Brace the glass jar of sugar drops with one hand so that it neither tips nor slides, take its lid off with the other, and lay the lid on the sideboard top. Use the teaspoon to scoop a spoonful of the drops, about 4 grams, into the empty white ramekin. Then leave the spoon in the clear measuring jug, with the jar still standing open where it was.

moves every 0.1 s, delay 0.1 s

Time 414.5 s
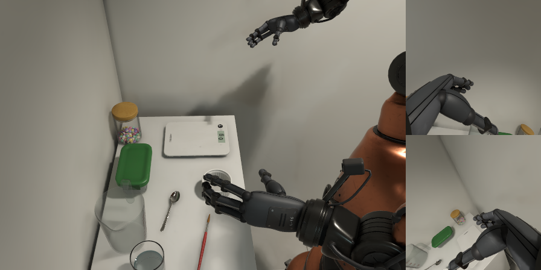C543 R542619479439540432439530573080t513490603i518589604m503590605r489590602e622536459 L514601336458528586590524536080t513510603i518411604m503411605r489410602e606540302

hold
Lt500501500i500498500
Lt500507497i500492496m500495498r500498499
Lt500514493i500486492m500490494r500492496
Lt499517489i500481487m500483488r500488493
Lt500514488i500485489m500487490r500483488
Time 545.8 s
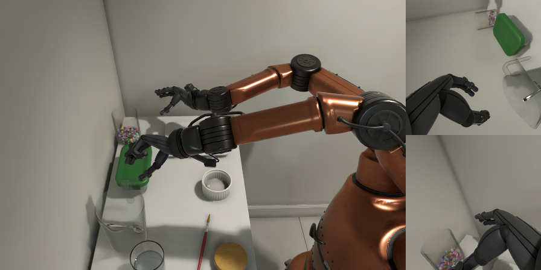C543 R463675479409537480479501598080t512480598i517596601m503599600r489599597e582653491 L463647381433562459559510420041t513487604i520434605m506434605r492466555e581602372

Ri500503497
Ri500503497
Ri500503497
Ri501503497
Ri501503497
Ri500503497
Ri500503497
Ri500503497
Ri500503497
Ri500503497
Ri500503497
Ri500503497
Ri501503497
Ri501503497
Ri500503497
Ri500503497
Ri500503497
Ri500503497
Ri500503497
Ri500503497
Ri501503497
Ri501503497
Ri500503497
Ri500503497
Ri500503497
Ri500503497
Ri500503497
Ri500503497
Ri500503497
Ri501503497
Ri501503497
Ri500503497
Ri500503497
Ri500503497
Ri500503497
Ri500503497
Ri500503497
Ri500503497
Ri501503497
Ri501503497
Ri501503497
Ri500503497
Ri500503497
Ri500503497
Ri500503497
Ri500503497
Ri500503497
Ri500503497
Ri500503497
Ri500503497
Ri500503497
Ri500503497
Ri501503497
Ri501503497
Ri501503497
Ri500503497
Ri500503497
Ri500503497
Ri500503497
Ri500503497
Ri500503497
Ri500503497
Ri500503497
Ri500503497
Ri500503497
Ri501503497
Ri501503497
Ri500503497
Ri500503497
Ri500503497
Ri500503497
Ri500503497
Ri500503497
Ri500503497
Ri501503497
Ri501503497
Ri501503497
Ri500503497
Ri500503497
Ri500503497
Ri500503497
Ri500503497
Ri500503497
Ri500503497
Ri500503497
Ri500503497
Ri500503497
Ri501503497
Ri501503497
Ri500503497
Ri500503497
Ri500503497
Ri500503497
Ri500503497
Ri500503497
Ri500503497
Ri501503497
Ri501503497
Ri500503497
Ri500503497
Ri500503497
Ri500503497
Ri500503497
Ri500503497
Ri501503497
Ri501503497
Ri500503497
Ri500503497
Ri500503497
Ri500503497
Ri500503497
Ri500503497
Ri500503497
Ri501503497
Ri501503497
Ri500503497
Ri500503497
Ri500503497
Ri500503497
Ri500503497
Ri500503497
Ri500503497
Ri501503497
Ri501503497
Ri500503497
Ri500503497
Ri500503497
Ri500503497
Ri500503497
Ri500503497
Ri501503497
Ri501503497
Ri500503497
Ri500503497
Ri500503497
Ri500503497
Ri500503497
Ri500503497
Ri500503497
Ri501503497
Ri501503497
Ri500503497
Ri500503497
Ri500503497
done
